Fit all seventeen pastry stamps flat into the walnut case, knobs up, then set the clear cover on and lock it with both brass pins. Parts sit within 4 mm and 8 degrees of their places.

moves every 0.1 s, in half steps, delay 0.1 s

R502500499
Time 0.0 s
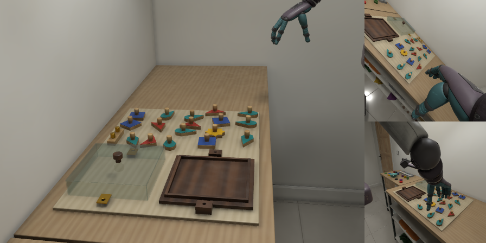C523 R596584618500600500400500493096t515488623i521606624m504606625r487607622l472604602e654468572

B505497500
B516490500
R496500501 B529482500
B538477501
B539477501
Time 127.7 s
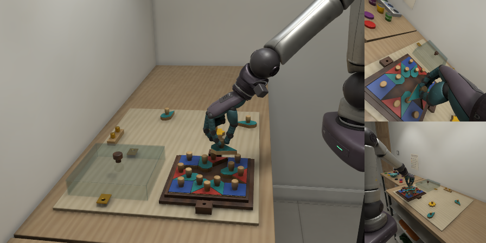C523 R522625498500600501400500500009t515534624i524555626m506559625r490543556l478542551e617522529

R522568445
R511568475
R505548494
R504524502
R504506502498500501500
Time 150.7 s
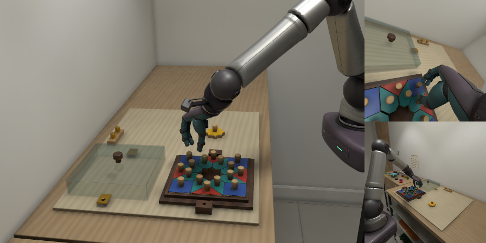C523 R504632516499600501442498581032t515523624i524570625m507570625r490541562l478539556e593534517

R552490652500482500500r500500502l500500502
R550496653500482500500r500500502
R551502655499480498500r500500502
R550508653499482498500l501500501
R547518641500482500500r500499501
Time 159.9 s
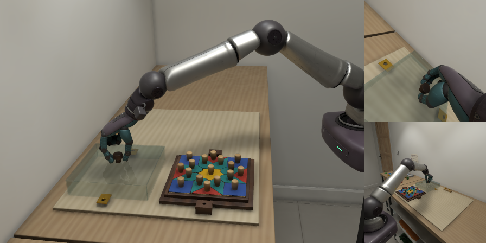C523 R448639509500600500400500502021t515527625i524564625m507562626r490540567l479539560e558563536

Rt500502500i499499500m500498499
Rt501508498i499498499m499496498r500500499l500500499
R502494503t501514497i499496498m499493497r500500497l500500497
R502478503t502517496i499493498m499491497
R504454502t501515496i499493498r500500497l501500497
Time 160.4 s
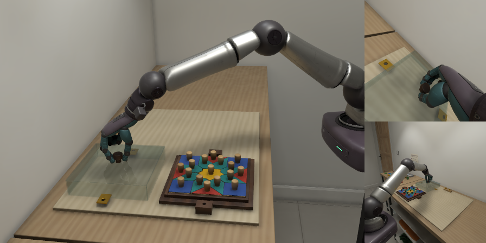C523 R448639509500600501400500501017t515529624i524562625m506561625r490540565l479539558e558563536

R520420498i499491498r500500497l501501498
R541402493i498490497m500495498r500500497l501501498
R570406487501498502500r500500497l500500498e559420510
R593426483e573412507
R613454479504500502500m500496498r500500497l500500498e585412498
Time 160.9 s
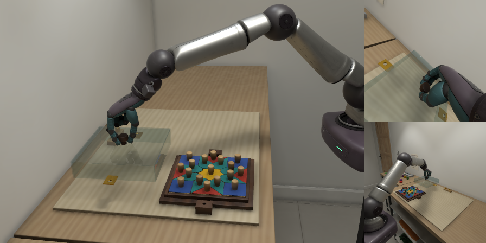C523 R456622507499600501400499501014t515531624i524563626m506557625r491540560l479540554e565553537

R621474477504500502500
R625488475504500502500
R626494477r499501499l500501498
R626496477503500500500
R626498477504500502500
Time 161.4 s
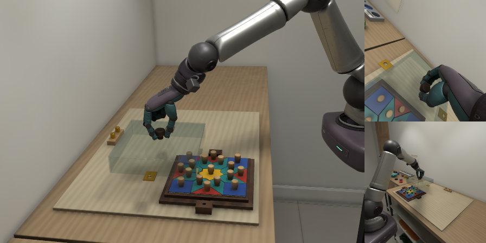C523 R480618502497600503400497501014t515531624i524563626m506557625r490540558l479540552e586534535

R625498475r500501499l500501499
R623502476503500500500
R611514480503500500500
R594530484503500500500r500502499
R559540490
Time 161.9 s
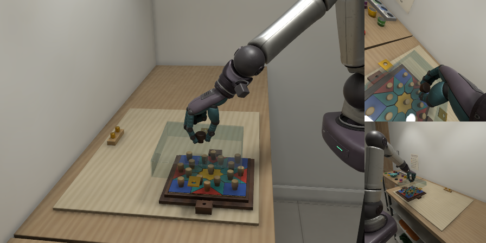C523 R509620495496600506400496501014t515531624i524562626m506557625r490541556l478542551e605525533

R529540496
R508528501
R504516502
hold
hold
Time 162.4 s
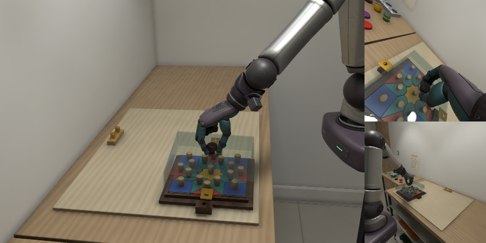C523 R515627494496600506400496501014t515531624i524562626m506557625r490543556l478542550e607525530

R501496502
hold
hold
R502504503501502502500
R504512502502504503500
R504518502
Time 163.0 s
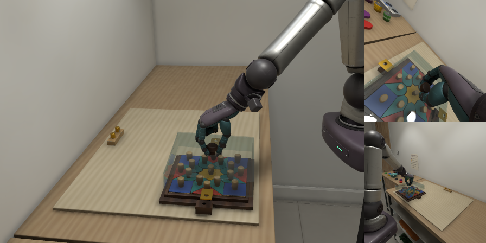C523 R515628494496600506400495501014t515531624i524562626m506557625r490543556l478542550e607525530

R501518502
R499514506
R497510510t500513496i498490497m500497499
R495506513499500498500
R493506515495500496500
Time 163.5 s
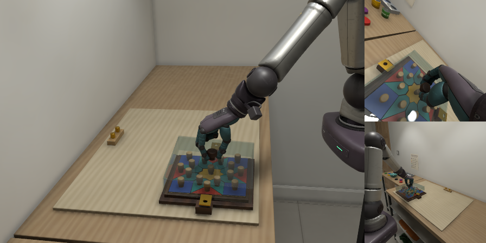C523 R514632495495600507400494503014t515531624i524562626m506557625r490543556l478542550e605526527

R495508513494500495500
R497510510492500496500
R499512506493500497500
R501510504495500496500
R501506502
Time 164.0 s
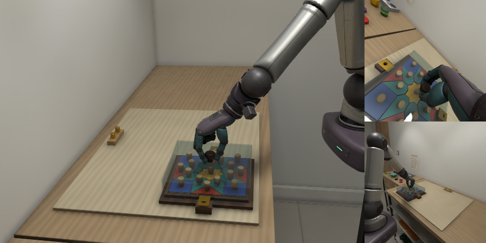C523 R513635497498600503400498503015t514531624i523562626m506558626r490543556l478542550e603527529

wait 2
Rt501510498i499493498
Rt500503499i500498499m500499499
Rt500499500i500501500m500501500
R501494502t500497500i500503500m500503500
R502474503t500495500i499505500m500505500
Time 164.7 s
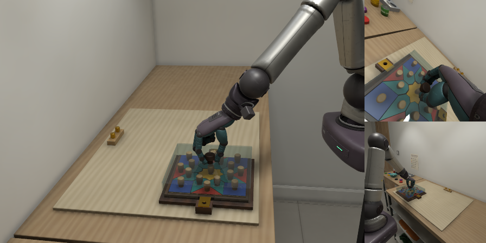C523 R513636496500600502400500503017t514530624i524563625m505559626r490543556l478542550e602527529

R496450508t500489500i500511500m500515499r500498504l500498504
R466440532498502501500t501492500i500510499m501515498r500499504l500499503
R432450563498504501500t501496500i500505500m501509499r500498507l501498505
R402470587498506501500t501500500i500499500m501501500l500499503e452514539
R392484599498506501500t500501500m500497500r500500504
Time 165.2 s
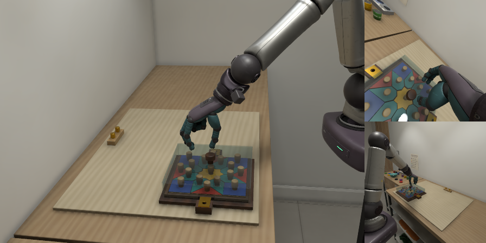C523 R505626503499600501400499505040t515520624i524574625m506576625r490541562l479540555e603526534

R387492603500506500500m500497500r500500502l500500502
R385496604500506503500r500500502
R385498604500508503500l501500502
R387498603500508503500r500500501
R387498603500508503500l500500502
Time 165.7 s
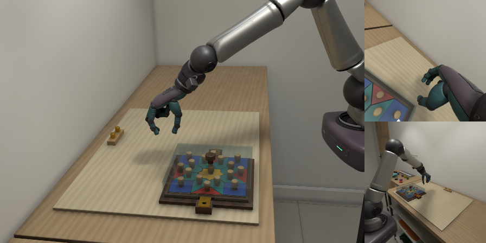C523 R480625526499600501400499510036t515521624i524572625m506572625r490540565l479539558e587533544

R387498603500506503500
R387498603500506503500
R387500603500506503500
R387508600500506503500
R390520598500508503500
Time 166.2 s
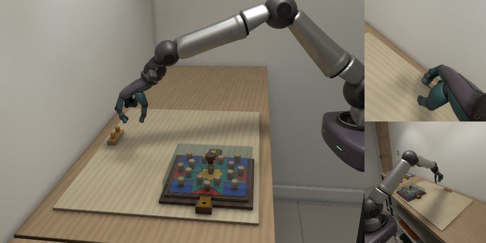C523 R454625549498600501401498515036t515521624i524572625m506572625r490540566l478539560e570548555

R405542587
R424558569500506503500
R453562544
R475554523
R491532509
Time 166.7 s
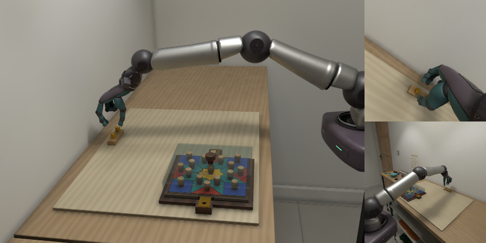C523 R436637566498600500402498519036t515521624i524572625m506572625r490540566l478539560e554575560

hold
hold
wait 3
R503498498
hold
hold
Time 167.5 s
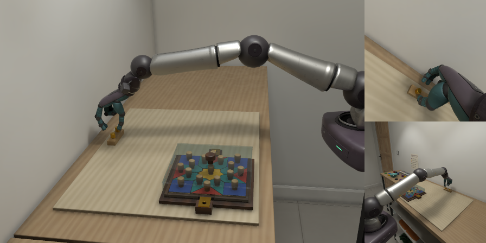C523 R435639566497600500402497519036t515521624i524572625m506572625r490540566l478539560e553578560

R504498499
hold
hold
hold
R503514500t500504500i500495500m500496500
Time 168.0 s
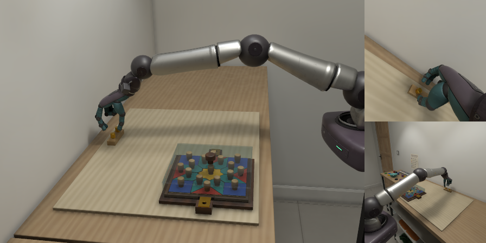C523 R435640566497600500402497519036t515521624i524572625m506572625r490540566l478539560e553578560

R503528500499500498500
R503534500t500504500i500495500m500496500
R500528500t500504500i500495500m500496500
Ri500495500m500496500
Rt500504500i500495500m500496500
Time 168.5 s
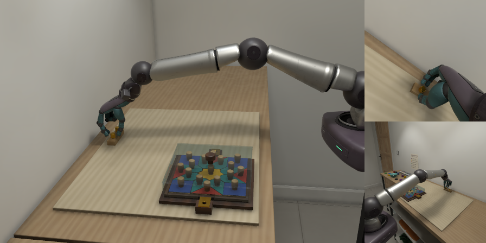C523 R435645566498600500402498519024t515526624i524565625m506566625r490540566l478539560e552580560

R503500500t500504500i500495500m500496500
Rt500504500i500495500m500496500
Rt500504500i500495500m500496500
Rt500504500i500495500m500496500
Rt500504500i500495500m500496500
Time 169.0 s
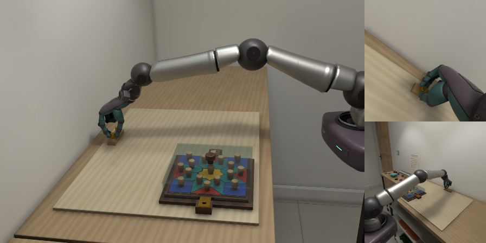C523 R435646566498600500402498519012t515532624i524558626m506560625r490540566l478539560e552581560

R503494500t500499500i500500499m500496501
R503474500t500503499i499498499m500499500
R508452497t501509497i499496498m500498498r500500499l501500498
R534436486500502500500t501510497r500500497e529432506
R565434474l501500497
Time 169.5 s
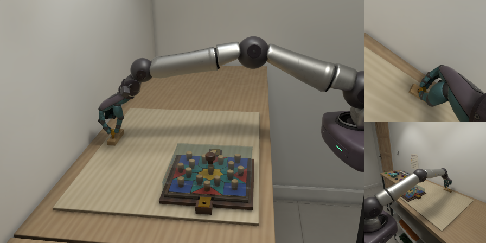C523 R435641565498600500402498519009t515533624i524556625m506559625r490540565l479539559e552579560

R597444463502504499500i499496499m499496498r500500497
R621462453502506499500i499495499r500500497l500500498
R637480447499506498500l500500498
R643492445499506498500t501509498m500495498r500500497l500500498
R643498445500506497500t501510497i498495498l500501498
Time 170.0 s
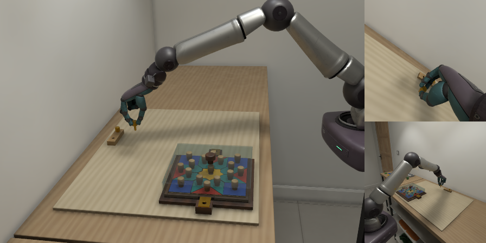C523 R459631556498600500403498522008t515534624i524555626m506559625r491540561l479540555e568551557

R643500442500506497500r500501497l500501498
R643500442499508496500t501511497i499494498m500494498l500501498
R644502444i499494498l500501498e594438453
R643502445499506496500r499501498e594448455
R643504445500506497500e596456459
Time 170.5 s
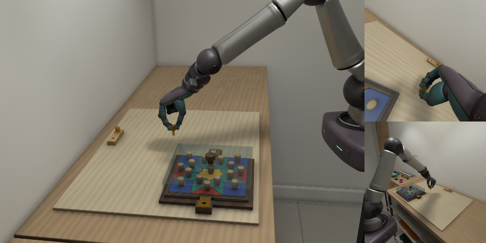C523 R487631544499600500404498527008t515534624i524555625m506559625r491541557l478541552e590531545

R634508446500506497500
R623516452499506498500
R594524463
R563532475500504497500
R534530486500502497500
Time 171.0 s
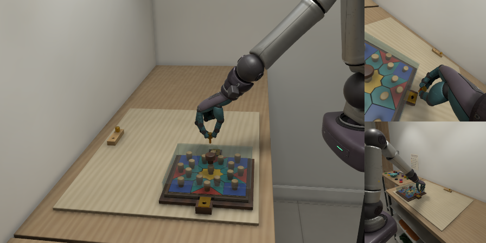C523 R517634531499600500405499532008t515534624i524555625m506559625r490542556l478541551e609524537

R515520494
hold
R502502503
hold
hold
hold
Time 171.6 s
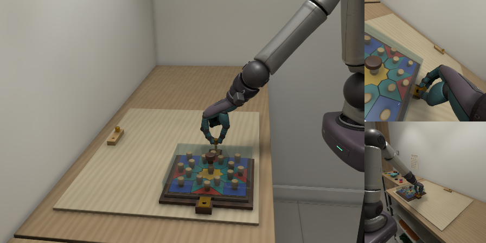C523 R519638530500600500405500532008t515534624i524555625m506559625r490542556l478541551e609524535

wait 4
R501504502
R500508500t500510497m500494497r500501500
R500512500498500501500
R500514500
R501516502
R501518502
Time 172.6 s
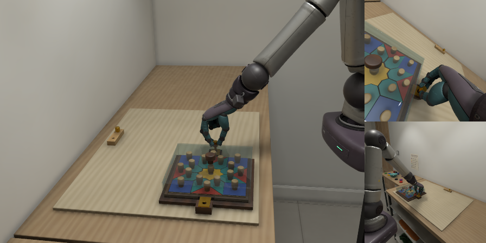C523 R519640530500600500405500532008t515534624i524555625m506559625r490542556l478541551e607524533

R502518503
R504518502
R503512500
R501508502
hold
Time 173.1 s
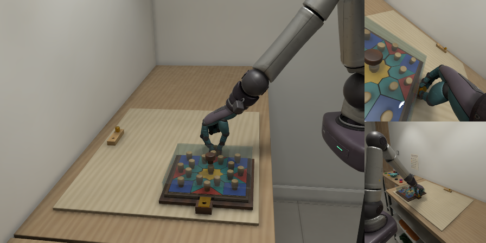C523 R519644530500600500405500532008t515534624i524555625m506558625r490542556l478541551e604526531

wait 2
Rt500505499i499498499m500497499
R503500500t500501500i500501500m500500501
Rt500498500i500502500m500502500
R502494503t500496500i500504500m500504500
R500472503t500490500i501514500m500510499r500499502l500499502
R493446507i500514500m500510500r500499504l500499504
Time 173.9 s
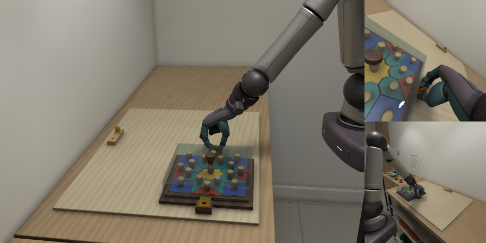C523 R519644530500600500405500532015t515530624i524558625m506562625r490542556l478541551e604526531

R461424525t500496500i500509500m500506500l500499503
R426416545501500502500r500499506l501498503
R393432564l501498503
R376456574500502500500r500499505l501499503
R368478580r500500502
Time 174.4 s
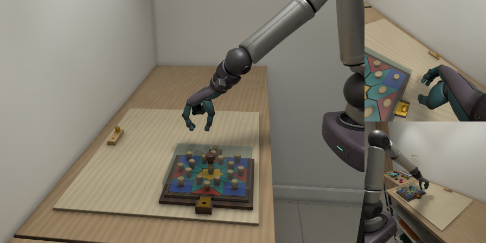C523 R505629538499600500405499533030t515524624i524569625m506570625r490540564l479538557e605525539

R364490582501502502500r500500502l500500501
R364496582l500500501
R363498580501502504500e400566556
R362498581e400578559
R363500583
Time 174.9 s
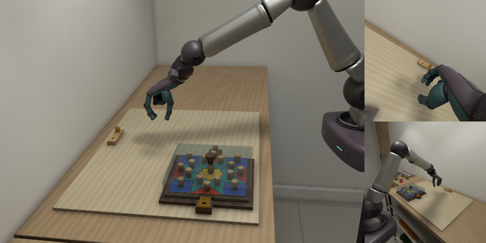C523 R474627556499600500406499534030t515524624i524569625m506570625r490540566l478539559e584535549

R366504581
R370512576501502502500
R382530569
R399548558
R430558540502502503500
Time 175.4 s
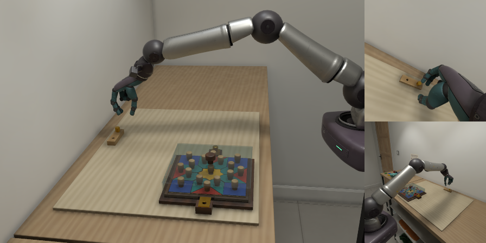C523 R445630574499600500406499535030t515524624i524569625m506570625r490540566l479539559e562560560

R461558521
R485538506
hold
hold
hold
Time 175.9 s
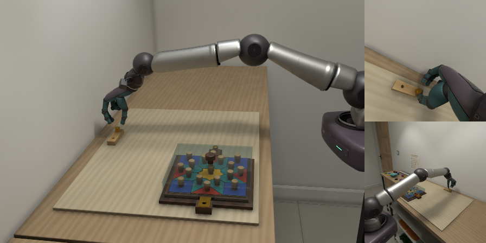C523 R437639579498600501407498536030t515524624i524569625m506570625r490540566l479539559e553578561

hold
hold
hold
R503498498
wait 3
R503512500t500505500i500495500m500496500
R503528500499500498500
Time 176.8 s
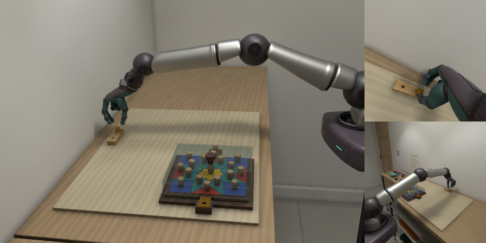C523 R437640578498600501407498536030t515524624i524569625m506570625r490540566l479539559e553577561

R503534500t500505500i500495500m500496500
R503528500t500505500i500495500m500496500
R503516500i500495500m500496500
Rt500504500i500495500m500496500
Rt500504500i500495500m500496500
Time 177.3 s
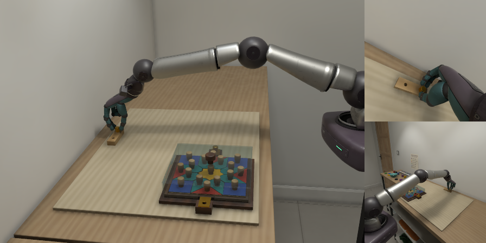C523 R437645578499600500407499536015t515532624i524561625m506563625r490540566l479539559e552580561

Rt501500500i500495500m500496500
Rt500499500i499499500m500496501
Rm500496500
Rm500495500
R503494500t500506499i500496499m500499499r500500499
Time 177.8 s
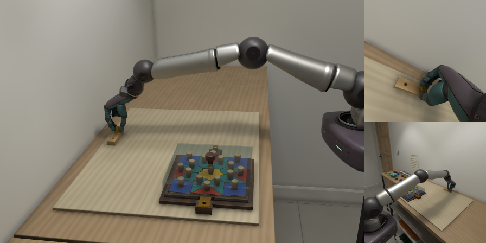C523 R437646578499600500407499536012t515531625i524558626m506558626r490540566l479539559e552580561

R503472498t501511497i500494498m500498498r500500497l500501499
R507444493500498500500t501515496i499493498m500496497l501501497
R523414467500496500500t501510497i499495498m500497498r500500497
R542406435500492500500t501508498r500500497l501501497
R564420400500488500500m500496498r500500497
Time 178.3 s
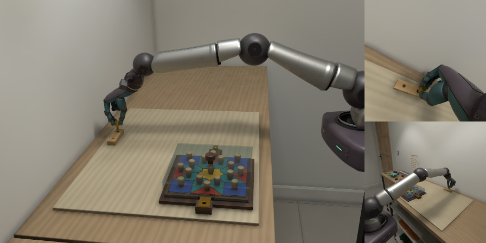C523 R438638577499600500406499535009t515533624i524557626m506557625r490540563l479539557e554575561

R578448378500486500500r500500497l500500498e562388463
R584474366499486498500r500500497l500500498e561402459
R587488364499484498500e558418454
R586494362499484498500t502509498r500501498l500501498e554430449
R587498364499484498500e553442447
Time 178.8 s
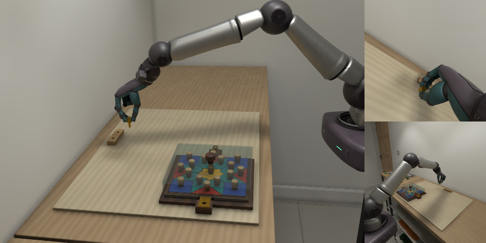C523 R454626550499600500403499525009t515533625i524557625m507558625r490540559l479540553e568550552

R586498362499484498500e551450447
R587500364502484499500r499501499l500501499e548458446
R587500364502484499500
R587500364499484498500r500501499
R587498364499484498500r500501499
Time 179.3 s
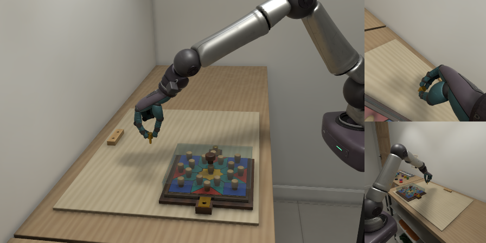C523 R473626519499600501401499513009t515533625i524557625m507557625r490542557l478542551e579538539

R586498365499486498500
R586498365500484500500
R586498365499484498500
R586498365499484498500
R584502369499486498500
